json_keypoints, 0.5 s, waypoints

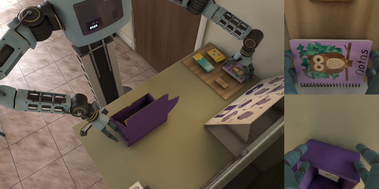R 394 -192 56, 29 30 -91, -94 -8 -33, 88, tips 19 -52 131, 19 52 131, -19 53 131, -19 -52 131. L 496 529 23, -1 0 -100, -100 0 1, 112, tips 19 74 126, 19 -75 126, -19 -76 126, -19 75 126. Base. Camera 819 -288 938, -47 30 -83, 59 80 -5
{"right": {"points": [359.1, -228.4, 164.5, 444.9, -187.4, 73.7, 343.8, -196.4, 37.8], "thumb": [18.6, -51.8, 130.9], "index": [18.6, 52.0, 131.1], "middle": [-18.6, 52.6, 130.6], "ring": [-18.6, -52.0, 131.3]}, "left": {"points": [497.0, 529.1, 143.0, 430.5, 528.7, 23.4, 562.2, 528.8, 22.6], "thumb": [18.6, 73.9, 126.3], "index": [18.6, -75.0, 125.9], "middle": [-18.6, -75.8, 125.6], "ring": [-18.6, 75.1, 125.9]}, "base": [0.0, 0.0, 0.000]}

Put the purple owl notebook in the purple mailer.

{"right": {"points": [361.1, -227.0, 158.2, 443.2, -187.3, 63.5, 341.0, -197.3, 31.7], "thumb": [18.6, -51.7, 131.1], "index": [18.6, 52.0, 131.2], "middle": [-18.6, 52.4, 131.6], "ring": [-18.6, -28.0, 132.3]}, "left": {"points": [497.4, 521.5, 185.1, 430.8, 521.1, 65.6, 562.5, 521.2, 64.7], "thumb": [18.6, 64.8, 130.2], "index": [18.6, -59.8, 131.7], "middle": [-18.6, -61.2, 131.5], "ring": [-18.6, 59.2, 132.7]}}
